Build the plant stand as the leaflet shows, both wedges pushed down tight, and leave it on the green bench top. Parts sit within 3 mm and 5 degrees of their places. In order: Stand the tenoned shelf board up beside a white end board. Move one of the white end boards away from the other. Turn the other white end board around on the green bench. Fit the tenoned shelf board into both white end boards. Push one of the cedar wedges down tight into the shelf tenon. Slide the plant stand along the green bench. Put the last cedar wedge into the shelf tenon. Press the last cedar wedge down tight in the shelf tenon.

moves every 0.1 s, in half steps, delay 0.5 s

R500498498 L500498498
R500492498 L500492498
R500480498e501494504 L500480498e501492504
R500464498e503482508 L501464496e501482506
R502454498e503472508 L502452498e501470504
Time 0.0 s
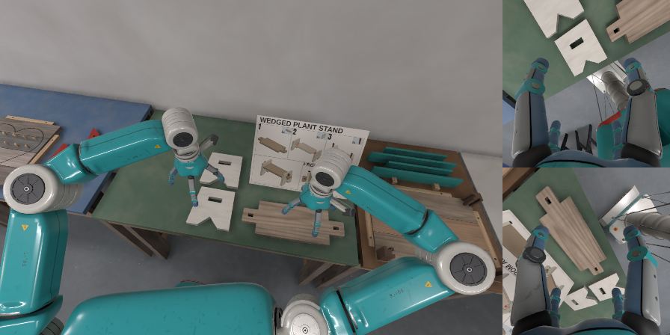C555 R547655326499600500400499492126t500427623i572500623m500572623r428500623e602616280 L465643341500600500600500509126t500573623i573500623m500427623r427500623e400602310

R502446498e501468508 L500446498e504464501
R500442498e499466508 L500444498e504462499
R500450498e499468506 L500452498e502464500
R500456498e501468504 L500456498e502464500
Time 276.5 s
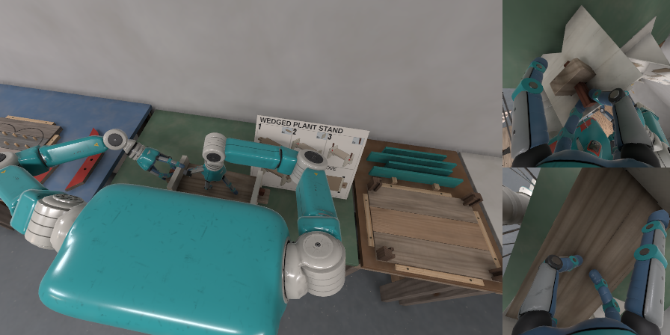C555 R469684364486599504541503591018t500484623i595500610m500515622r405500610e548643354 L432679372574566484520501598006t500514623i574500622m500494623r426500622e333636340

R557432470t500502499m500489496e555444503 L499474498
R575448462m500491496e573454493 L502484499
R584454458m500495498e580464484 L502490499
R584458456e586452477 L499502498
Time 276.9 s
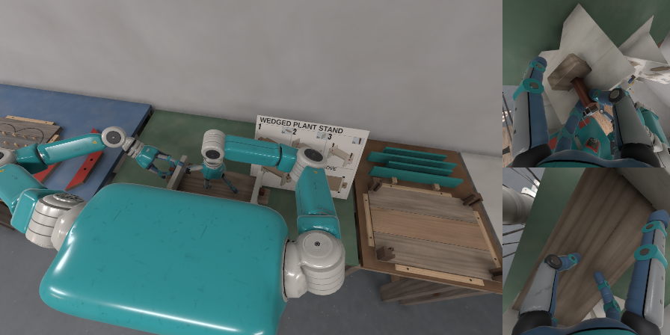C555 R469679364487599502541503591037t500479625i595500610m500529628r405500610e547641355 L432676372574566484520502598006t500514623i575500622m500494623r426500622e333634340

R582458457e583454471 L499512498
R577460461499500498500 L501520497
R571464463 L499522498
R550474475 L499520498
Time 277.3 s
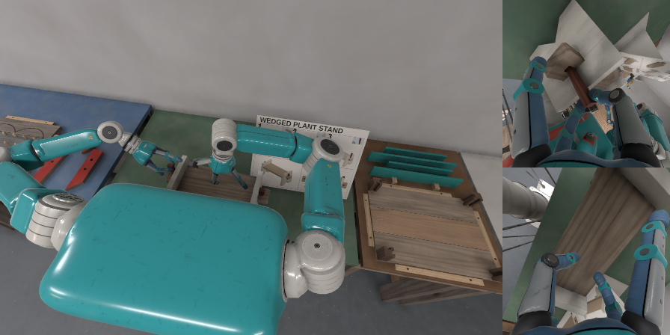C555 R480665359486599503541503591033t500478624i595500610m500524624r405500610e558631355 L432670372574566484520502598006t500514623i575500622m500494623r424500622e332631340

R522488486 L499520498
L499518498
L500516500
L499516498
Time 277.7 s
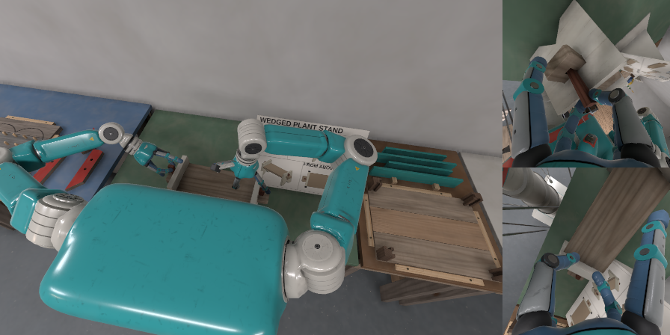C555 R500655349486599503541503591031t500478623i595500610m500522623r405500610e578621347 L432673372574566484520501598006t500514623i575500622m500494623r424500622e332633340

L499516498
L499512498
Lt500487493m500517490
Lt500485491m500520487
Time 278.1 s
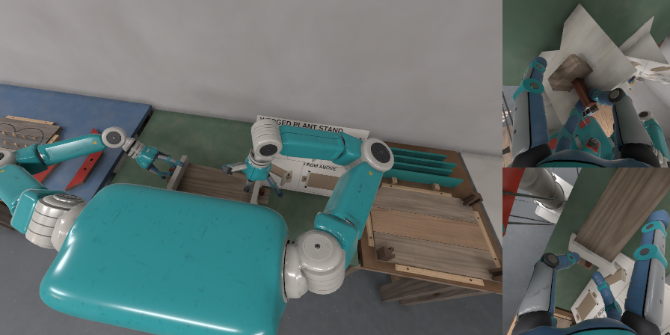C555 R504653347486599503541503591030t500478623i595500610m500522623r405500610e581620346 L432678372574566484520502598006t500514623i575500622m500494623r424500622e333635340

Lt500483489m500523483
Lt500481488m500526480
Lt500479486m500529476
Lt500477484m500531473
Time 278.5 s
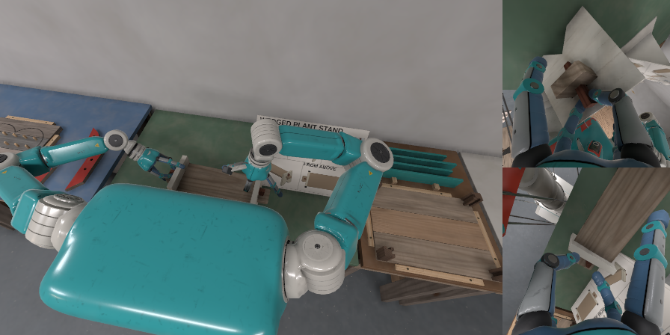C555 R504653346486599503541503591030t500478623i595500610m500522623r405500610e581620346 L432680372574565484520501598006t500514623i575500622m500494622r424500622e333637339

hold
hold
L499498498
L499496498
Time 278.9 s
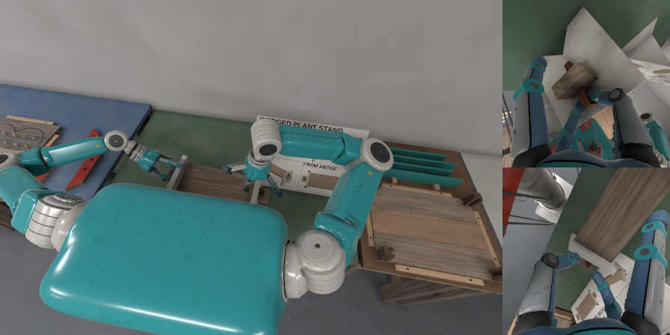C555 R504653347486599502541503591030t500478623i595500610m500522623r405500610e581620346 L432681372574566484520501598006t500513622i575500622m500494623r424500622e333637339

L500494500
L500492500t500480487m500528477
Lt500485492i499500500m500521486
Lt500485491m500521485
Lt500482489m500525481
Lt500480487i501500500m500528478
Lt500478485m500530475
Lt500477484m500531473
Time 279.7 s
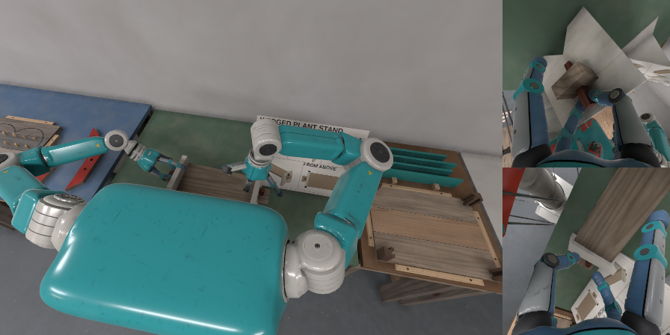C555 R504653347486599502541503591030t500478623i595500610m500522623r405500610e581620346 L432680372574566484520502598005t500513622i575500622m500494623r424500622e333637340

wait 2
L499498498
hold
L499500498
L499500498t500482489m500525481
Lt500494497m500509495
Lt500501500m500499500
Lt500502500m500498500
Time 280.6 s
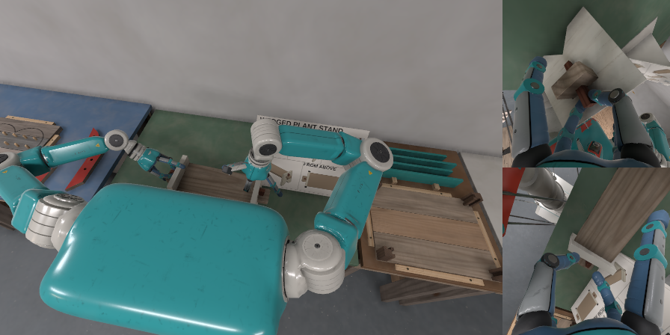C555 R504653347486599502541503591030t500478623i595500610m500522623r405500610e581620346 L432680372574566484520502598005t500513622i575500622m500494623r424500622e333637340

Lt500503500m500497500
Lt500504500m500496500
Lt500507500i510500495m500488500r490500494
Lt500504500i514500492m500490500r485500491
Lt500500501i515500491r485500490
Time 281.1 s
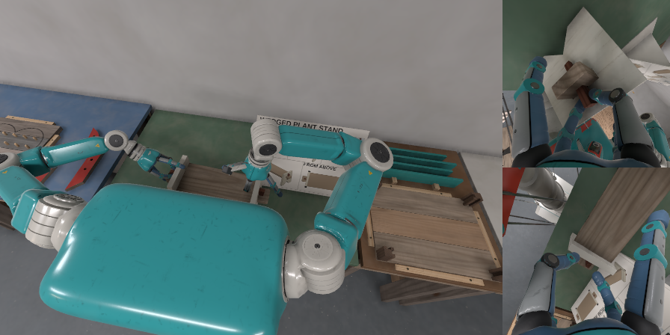C555 R504653347486599503541503591030t500478623i595500610m500522623r405500610e581620346 L432681372574566484520501598008t500515623i575500622m500493623r424500622e333637340

Lt500497500i512500491r488500492
L497494499i508500493r492500494
L482474503t500499500i505500495r495500496
L464450507t500503500i504500497m500497500
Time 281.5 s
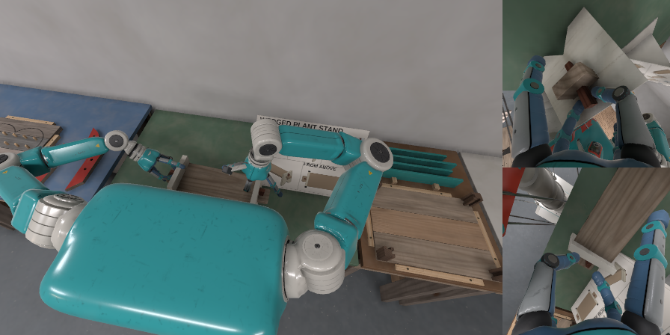C555 R504653347486599502541503591030t500478623i595500610m500522623r405500610e581620346 L432681372574566484520502598023t500521623i582500619m500485623r417500618e333637340

L452434509i502500499r499500499
L446426510503502501500i501500499r498500498
L448430511
L456440510504502498500
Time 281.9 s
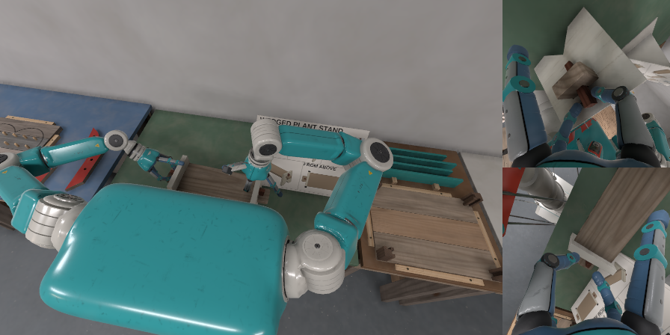C555 R504653347486599502541503591030t500478623i595500610m500522623r405500610e581620346 L431680372574566484520502598024t500519623i593500611m500482623r405500610e333637340

L474462505i503500497
Li503500497
hold
Li503500497
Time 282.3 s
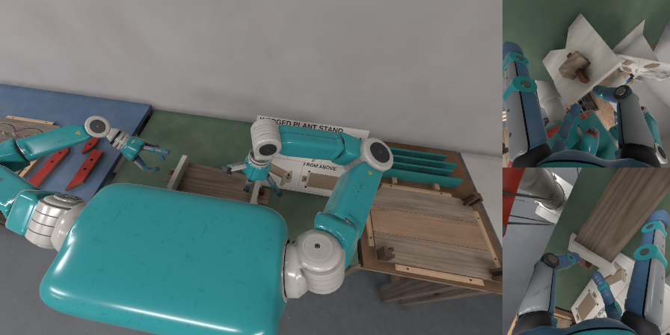C555 R504653347486599502541503591030t500478623i595500610m500522623r405500610e581620346 L420665375573566484521500598029t500522623i595500610m500479623r405500610e328623333

hold
hold
hold
hold
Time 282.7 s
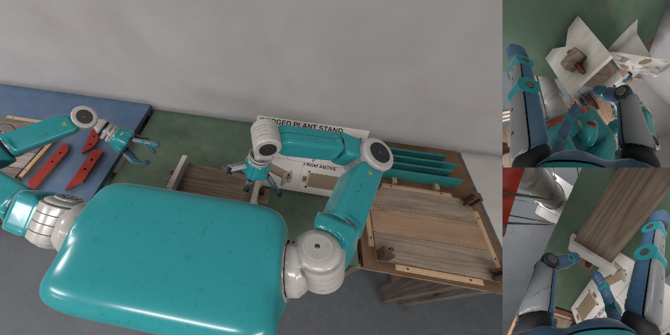C555 R504653347486599502541503591030t500478623i595500610m500522623r405500610e581620346 L416660376574566485521499598030t500522623i594500611m500479623r405500610e327620331

hold
hold
hold
hold
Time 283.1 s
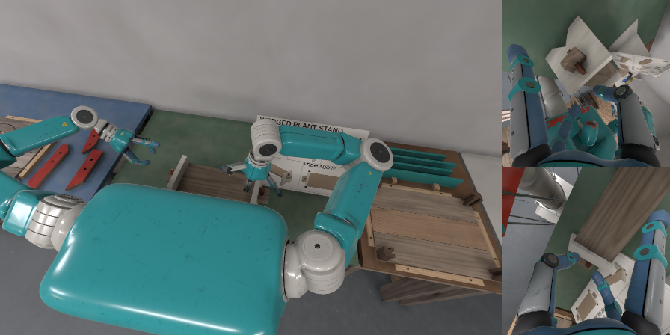C555 R504653347486599502541503591030t500478623i595500610m500522623r405500610e581620346 L416660376574566485521499598030t500522623i593500611m500479623r405500610e327620331

hold
hold
hold
hold
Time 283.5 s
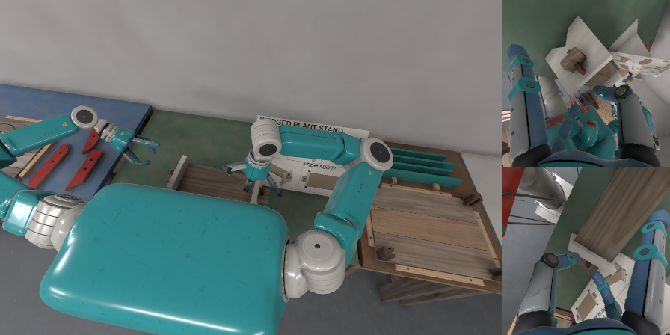C555 R504653347486599502541503591030t500478623i595500610m500522623r405500610e581620346 L416660376574566485521499598030t500522623i593500611m500479623r405500610e327620331

done
